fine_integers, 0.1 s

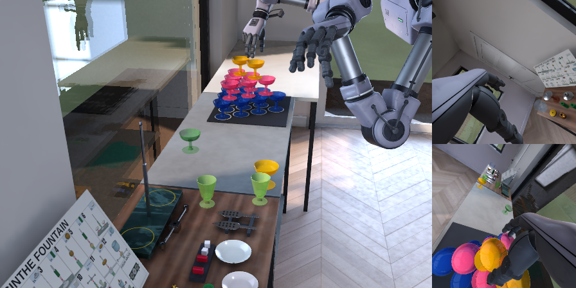R 451 -544 261, 0 0 -100, 50 87 0, 88, tips 15 -5 124, 25 98 125, 5 99 125, -11 40 66, -27 38 60. L 387 465 476, 10 57 -81, -68 -56 -48, 96, tips 15 12 123, 26 -105 124, 5 -106 125, -16 -106 122, -40 -102 103. Base. Camera 555 1379 762, 3 -90 -44, -100 -3 -1
45111,-54414,26088,-8106,-30351,48,8844,1526,-505,12387,2522,9823,12503,500,9856,12513,-1132,4019,6587,-2705,3765,5952,38656,46518,47599,-23386,9631,1793,9600,1502,1198,12309,2592,-10542,12444,500,-10618,12530,-1612,-10640,12166,-3972,-10202,10318,0,0,0

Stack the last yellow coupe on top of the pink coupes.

45112,-54408,26070,-8103,-30349,40,8807,1540,-504,12391,2503,9818,12505,500,9906,12511,-1150,3994,6537,-2720,3714,5918,38659,46516,47600,-23387,9631,1794,9600,1500,1194,12310,2592,-10540,12445,500,-10616,12531,-1612,-10639,12166,-3972,-10202,10319,7,220,18
